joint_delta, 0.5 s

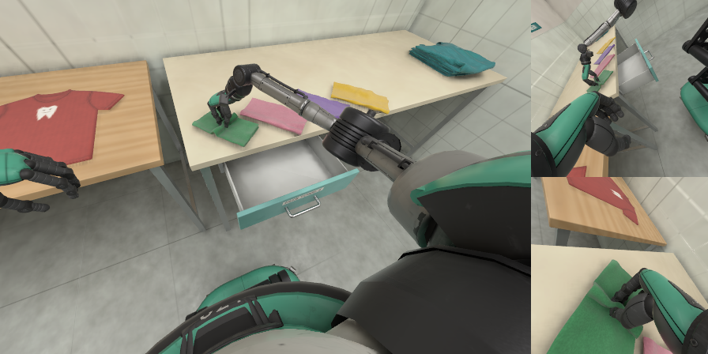R joints 69 23 -56 56 69 -56 -22, 677 -111 820, 1 0 -100, 73 68 0, 5, tips 15 30 125, 22 50 126, 7 50 125, -13 47 122, -28 49 109. L joints 53 83 -47 111 121 -65 -58, 426 271 931, 1 -10 -100, -25 96 -10, 35, tips 15 -22 124, 21 -72 125, 4 -72 125, -12 -72 122, -28 -75 109. Torso joints 227. Base. Head -23 49. Camera 131 -30 1265, 49 -26 -83, -39 -92 6

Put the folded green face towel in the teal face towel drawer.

R506505502512499486509495t504538483i497479489m498489495r500501500l500500500 L500500500500500500500499t500500500m500499500r500500500l500500500 B500500500
